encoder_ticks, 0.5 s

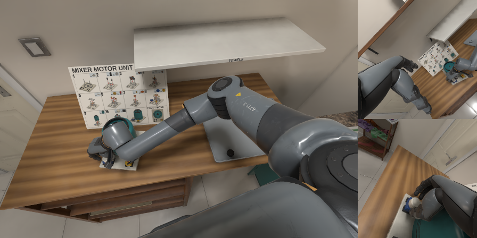R joints 67 21 -99 90 32 -34 55, 474 171 961, 1 2 -100, 51 86 3, 36, tips 16 20 123, 26 72 124, 6 71 124, -13 40 64. L joints 16 87 43 125 109 -104 25, 391 328 1483, 0 1 -100, -94 34 0, 96, tips 17 13 122, 29 -106 123, 6 -107 125, -18 -107 121. Torso joints 845. Base. Head -20 54. Camera 119 -24 1591, 56 -20 -80, -34 -94 0
2809,2291,925,3077,2410,1661,2671,36,16,20,123,26,72,124,6,71,124,-13,40,64,2233,3040,2532,3472,3285,867,2338,96,17,13,122,29,-106,123,6,-107,125,-18,-107,121,845,0,0,2048,1824,2657

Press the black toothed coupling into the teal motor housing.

2842,2320,941,3133,2441,1632,2668,36,17,20,124,26,73,125,6,73,125,-13,40,67,2233,3039,2532,3473,3285,867,2339,96,17,13,122,29,-106,123,6,-107,125,-18,-107,121,845,0,0,2048,1824,2657
